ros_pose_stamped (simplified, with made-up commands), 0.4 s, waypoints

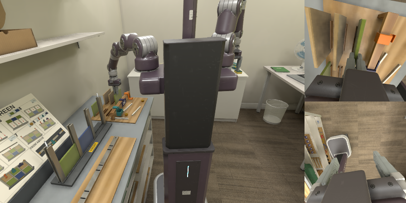R 297 -355 333, 0 0 -100, 0 -100 0, 94. L 499 484 107, 0 0 -100, -19 -98 0, 8. Base. Camera -781 145 683, 88 3 -47, 0 -100 -5
right_pose: {position: {x: 0.2967, y: -0.3553, z: 0.3327}, orientation: {x: -1.000, y: 0.000, z: 0.001, w: 0.000}}
right_gripper: {position: 0.0940}
left_pose: {position: {x: 0.4988, y: 0.4840, z: 0.1070}, orientation: {x: 0.995, y: -0.098, z: 0.000, w: 0.001}}
left_gripper: {position: 0.0081}
base: {forward: 0.0000, left: 0.0000, turn_left: 0.000}

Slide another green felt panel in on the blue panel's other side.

right_pose: {position: {x: 0.2969, y: -0.3553, z: 0.3327}, orientation: {x: -1.000, y: 0.000, z: 0.000, w: 0.000}}
left_pose: {position: {x: 0.4873, y: 0.4806, z: 0.1629}, orientation: {x: 0.995, y: -0.098, z: 0.000, w: 0.001}}
left_gripper: {position: 0.0071}
base: {forward: 0.0001, left: 0.0000, turn_left: 0.000}
